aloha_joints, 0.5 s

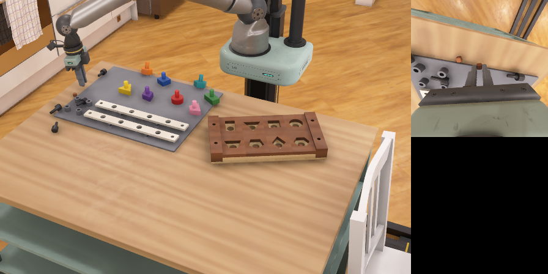R joints 42 59 -15 60 17 68 16, 482 -489 37, -2 10 -99, -96 -28 -1, 12. Torso joints 480. Camera 1871 695 1098, -72 -35 -60, -43 90 -1
[0.726, 1.038, -0.263, 1.039, 0.295, 1.190, 0.285, 0.11, 0.480]

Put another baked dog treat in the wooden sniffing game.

[0.611, 0.800, -0.241, 1.350, 0.231, 1.102, 0.173, 0.09, 0.480]
